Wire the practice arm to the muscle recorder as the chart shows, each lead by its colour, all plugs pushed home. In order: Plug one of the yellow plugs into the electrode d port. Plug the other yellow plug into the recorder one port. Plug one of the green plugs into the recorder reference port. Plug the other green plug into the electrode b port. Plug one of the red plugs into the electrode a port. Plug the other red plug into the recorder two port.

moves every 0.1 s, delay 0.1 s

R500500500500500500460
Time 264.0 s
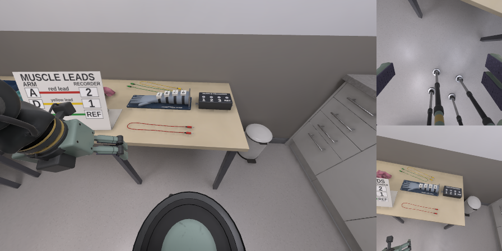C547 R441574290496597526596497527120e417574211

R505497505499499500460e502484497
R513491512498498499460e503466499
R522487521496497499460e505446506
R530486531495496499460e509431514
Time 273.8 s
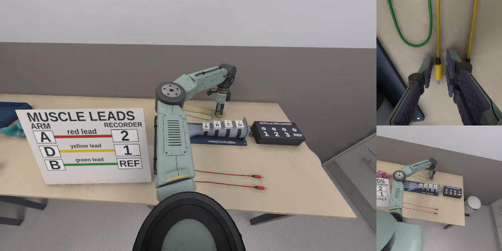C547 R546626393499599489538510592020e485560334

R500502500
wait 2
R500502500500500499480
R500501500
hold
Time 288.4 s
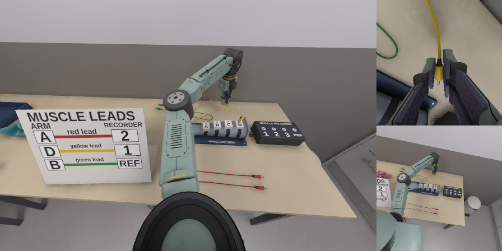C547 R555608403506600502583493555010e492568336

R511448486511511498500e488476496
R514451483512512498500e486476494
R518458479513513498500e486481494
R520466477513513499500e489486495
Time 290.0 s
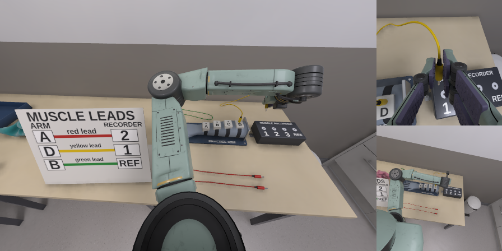C547 R590584362525570567596488477010e485551332

R515535485513507504500
R510531491511505503500
R505523496507503502500e509504502
R501516499504502502500
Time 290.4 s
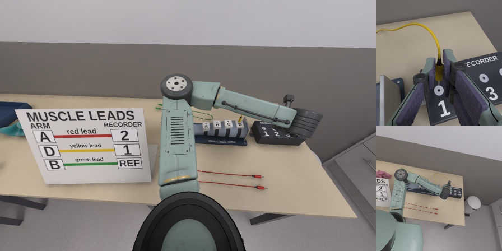C547 R596598356528558577594498467010e492554334

R500508500
hold
hold
hold
R500501500
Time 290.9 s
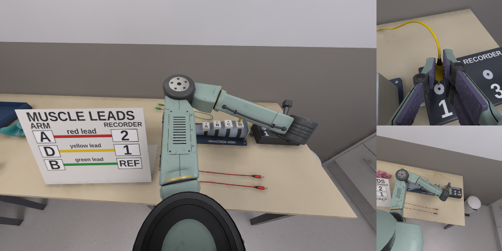C547 R596601356528556578594500466010e493554334

R500504499
R500505499
R501506499
R501506499
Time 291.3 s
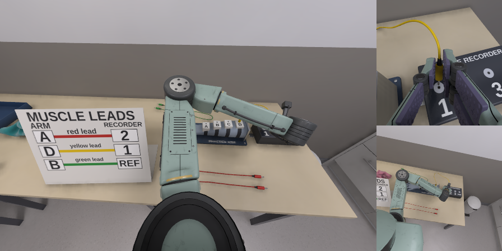C547 R596603356528556578594500466010e493555334

R500506500
R499505500
R500505500
R500504500
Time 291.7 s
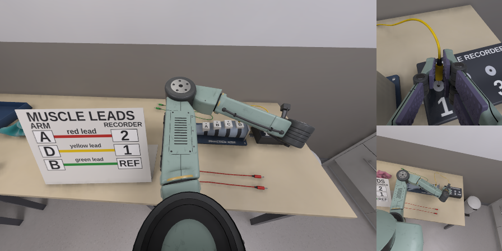C547 R596605356528556578594500466010e494556334

R500504500
R500500500
hold
hold
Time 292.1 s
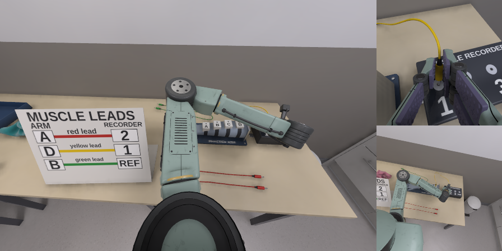C547 R596606355528557577594500466010e494557335

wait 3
R500502500
R499504499
R499504497
R498503495
R498503492
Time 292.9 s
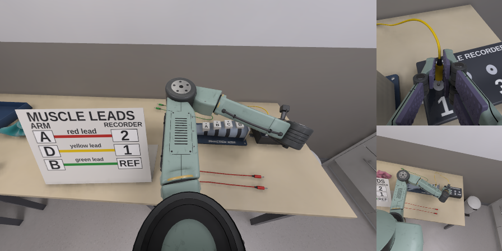C547 R596606355529556578594500466010e494557335

R497503491
R497504491
R497505492
R498505494
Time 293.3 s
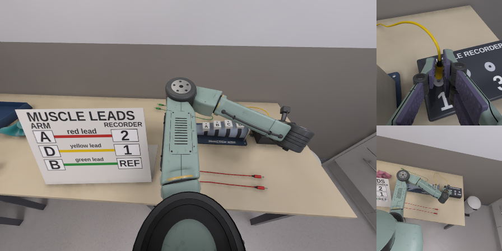C547 R596606353529555579594500466011e494557335

hold
hold
hold
hold
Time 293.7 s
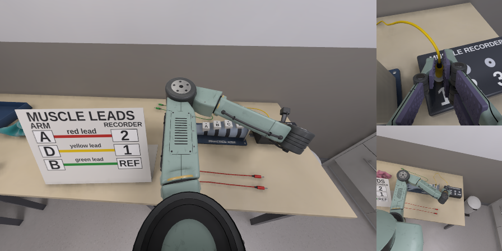C547 R595606352528556578594500466010e494557335

R499505499500500498500
R499508499500500497500
R499512499
R500515499
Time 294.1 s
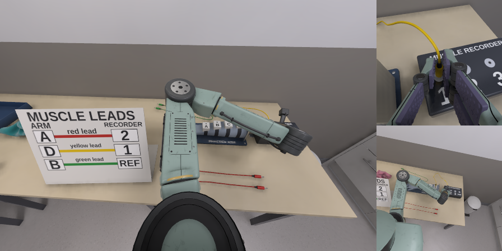C547 R595607352530554579594498466010e493558335

R500514500
hold
R500506500
R500503500
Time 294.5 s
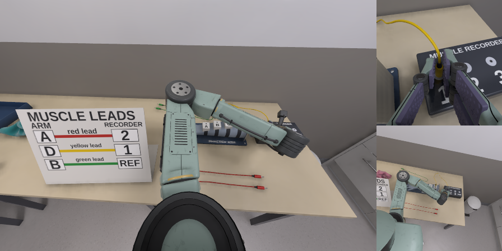C547 R595608352530553579594498466010e493559335

R500502500
hold
R500502500499500500500
hold
R500500500500500500500
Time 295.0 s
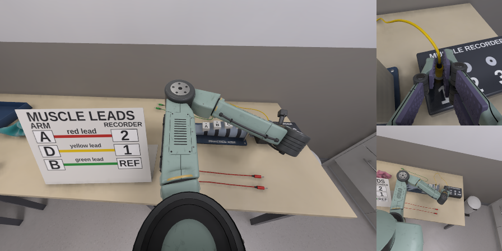C547 R595608352530554579594498466010e493559335

hold
hold
hold
R500500500500500500516
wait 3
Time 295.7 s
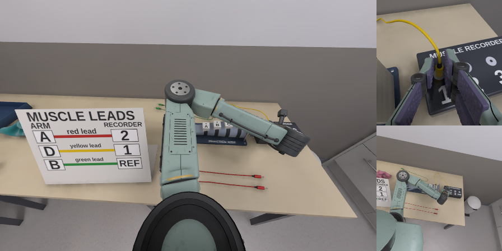C547 R595608352530554579594498466019e493559335

hold
R497494494498498498500
R494486485495496496500
R489474481492494494500
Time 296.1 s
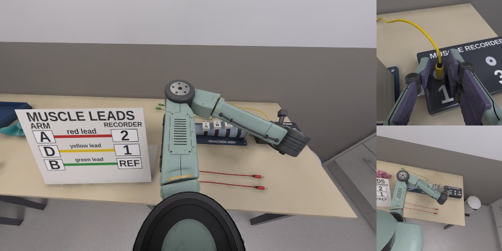C547 R594607351530555578594496467027e492559335

R487465482490491491500
R486462487489489490500
R487464493488489490500
R487465499488488490500
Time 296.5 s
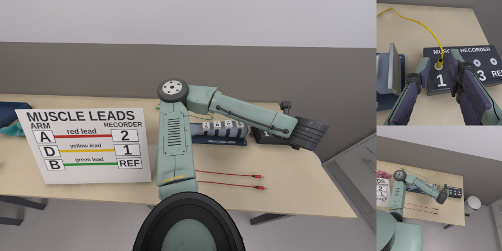C547 R589594344528561574596481479027e489557334

R486466502489487490500e492494497
R487468505489487490500e489484494
R488470507489487490500e487479492
R488473508490487491500e490488495
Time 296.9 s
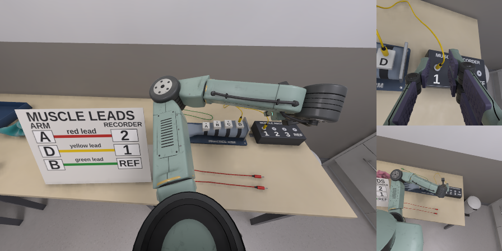C547 R583580344525570567594465501027e484554333

R488473509490487491500e493494497
R488476510490487491500
R488476512490486491500e493490495
R488478512490486492500e490482491
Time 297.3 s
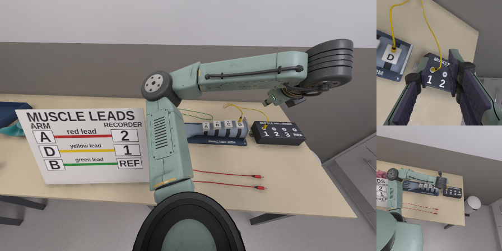C547 R578568348523576560586455524027e481550331

R487478512490486492500e491484492
R486479512490486492500e495491495
R487481514490486493500
R487483514491485493500
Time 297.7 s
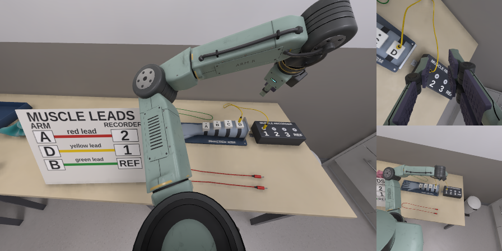C547 R573559353521582553572451548027e477544328

R487484513491485493500
R486485513491485493500
R486486514491485494500
R486487514491484495500
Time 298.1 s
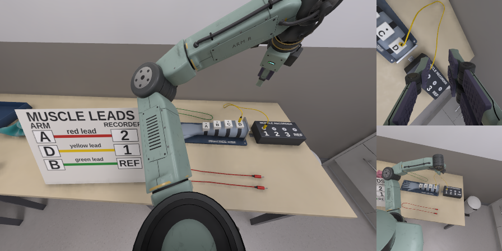C547 R567552359519587545554452569027e477543328

R485487514491484495500
R485488514492484495500
R485490514492483495500e499493497
R485492513492483495500e499493497
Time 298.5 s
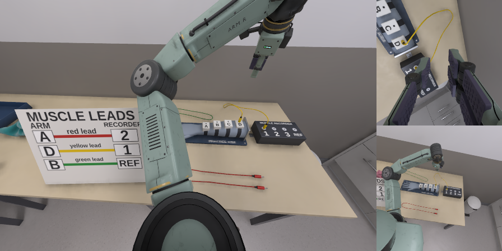C547 R561546365517591537533459585027e478541327

R484492513492483496500e500494497
R484493514492484496500
R485494513492484496500
R484495513492483497500
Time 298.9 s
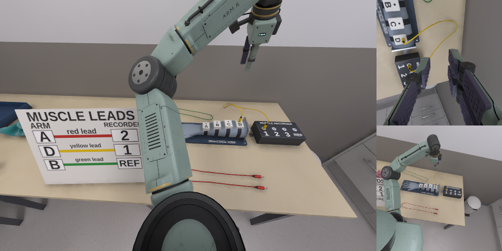C547 R554543370515594529508469595027e478539326

R483496513493483497500
R483497513493483497500
R482498513493483498500e500495497
R482499512493483498500e500492496
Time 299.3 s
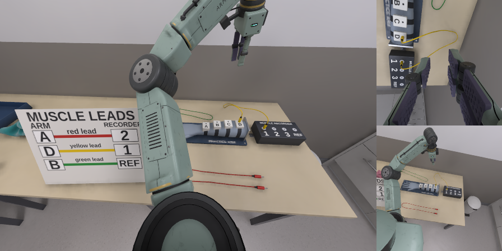C547 R547541376513597522482481597027e479538326

R482500512493482498500e499491495
R481501512493482498500e500490496
R482502512493483499500e500491495
R481503512494483499500e501492497
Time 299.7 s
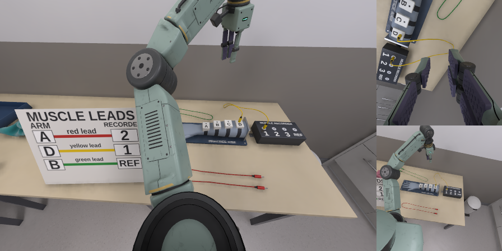C547 R539541381511598514457492590027e479534324

R481504511494482500500e501493496
R481505510494482500500e501493496
R481506511494482500500e502493497
R483505509495485500500e502495498
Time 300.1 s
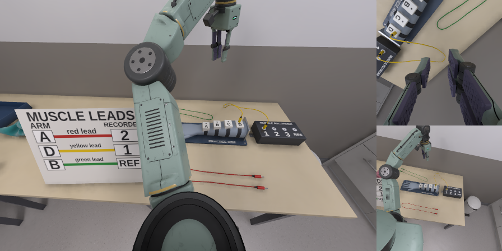C547 R531543386509599507435501576027e479531322

R487505506496489500500e501497499
R493503504498494500500
hold
R500500500
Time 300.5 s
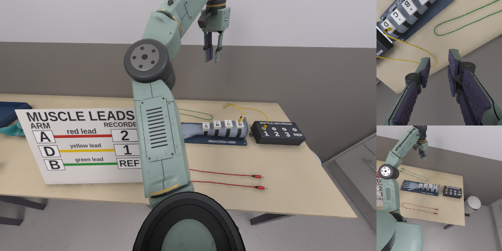C547 R526545389509600502423506564027e480530321

hold
R499500500
R495504501500496501500
R488509503499492501500
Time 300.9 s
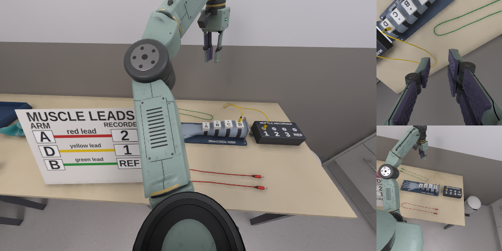C547 R526545389509600502423505564027e480530321

R480514506499487502500
R473517508499483502500
R471518508499481502500e483505497
R469517509499480502500e484504496
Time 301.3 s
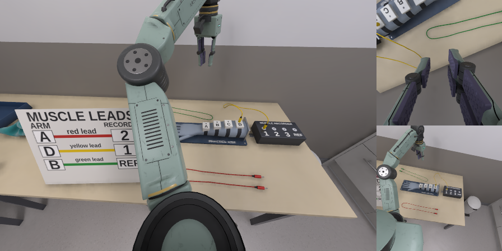C547 R518550391506600502413504549027e474532321

R470516510499481502500e487505497
R469517510499481502500e487506498
R470517511500481502500
R469517512500480502500
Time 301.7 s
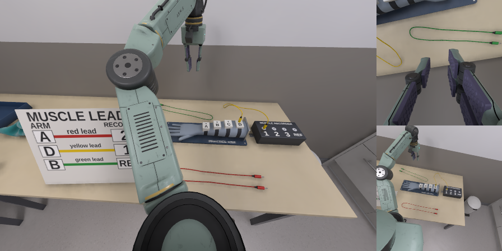C547 R505557395502600502402502522027e468534320

R470517512500480502500
R470516513500480502500
R471516513500481501500
R471517513501481501500
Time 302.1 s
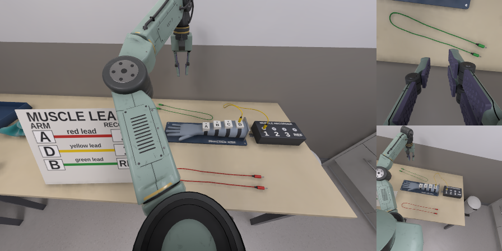C547 R492565401499600502400499492027e465538321

R471517513501481501500e497505501
R471518513501480502500
R474518513501481502500
R474519513501481501500
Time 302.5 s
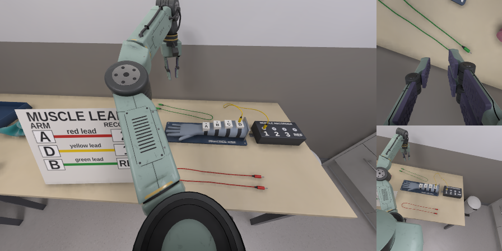C547 R479572406497600502407498464027e464541322

R477517511501484500500
R484513507501488501500
R492507504501493501500
hold
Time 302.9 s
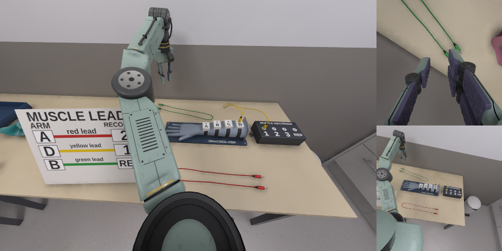C547 R470579411496600502418498443027e465545324

hold
hold
hold
Re502491498
Re504486497
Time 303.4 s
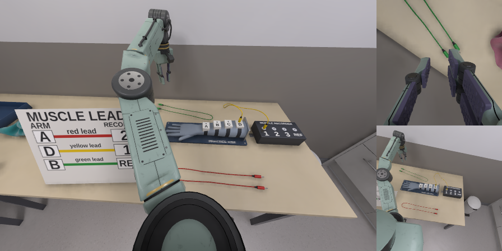C547 R469580411495600502419498441027e464545324

Re505486497
Re505487497
Re505488497
Re506489498
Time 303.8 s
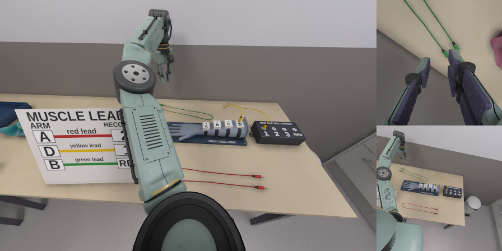C547 R469580411495600502419497441027e466540322

Re507489498
hold
hold
hold
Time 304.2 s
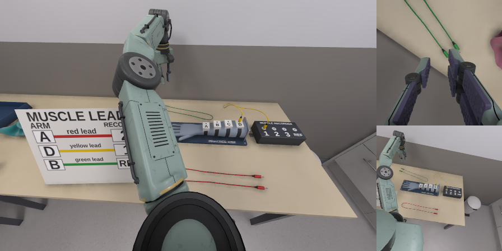C547 R469580411495600502419497441027e469536321

R492509501500497500500
R482518502500492500500
R472526503500487500500
R467528504501484500500
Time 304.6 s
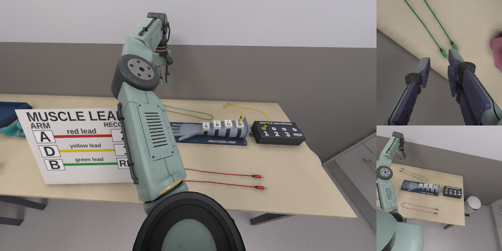C547 R466583412495600502422497437027e467538321

R470529503501482500500
R476529501501482500500
R481534498501482500500
R487537496502483500500e477511492
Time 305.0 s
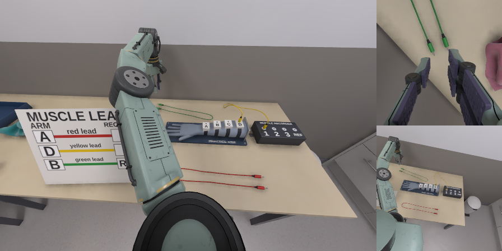C547 R453596413495600502441498419027e462544322

R492536495501485501500
R496531496501489501500
R499524496501493500500
R499516497
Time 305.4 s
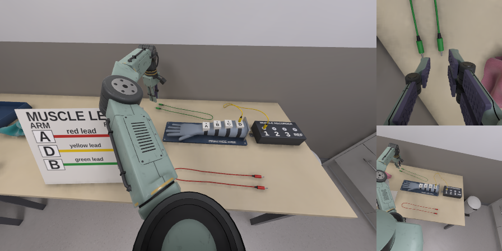C547 R449611411494600502460499409027e454549320

R500507499500499500500
hold
hold
hold
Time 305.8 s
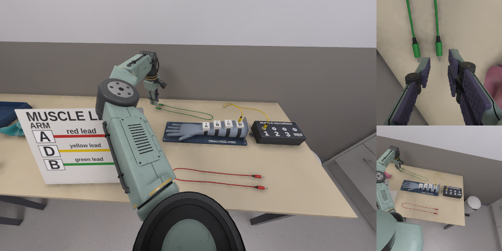C547 R449615410494600502463500407027e452550319

hold
Re504493500
Re508488501
Re510487501
Re510488501
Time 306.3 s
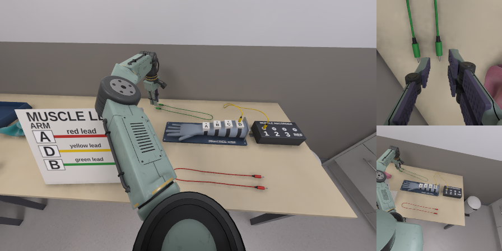C547 R449615410494600502463500407027e454547319

Re510489501
hold
hold
hold
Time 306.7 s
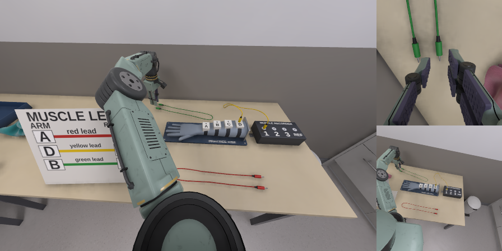C547 R449615411494600502462500407027e458543319

R506505498500497500494
R513510497500495500500
R514517497500495500500e494504497
R510521497500496500500e490511499
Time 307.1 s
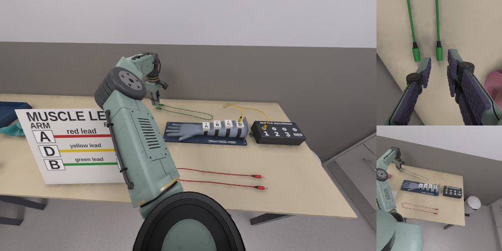C547 R452617410494600502466500406021e458543319

R505521499e492512499
R502516500e494511500
R500509500e495508499
R500504500e495507499
